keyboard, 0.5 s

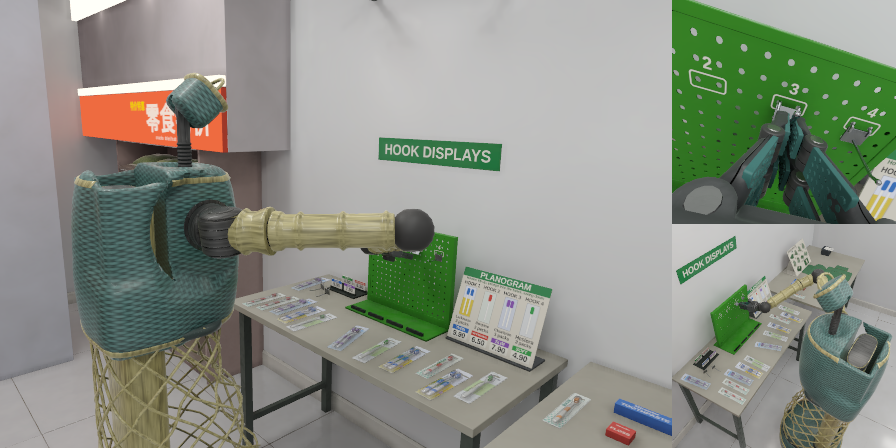R 295 505 1864, 70 31 64, 67 0 -74, 2. Base. Camera 798, 0 21 98, 100 -2 0

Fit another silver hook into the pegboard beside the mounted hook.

> d6 f24 w6 i16 l17 x2
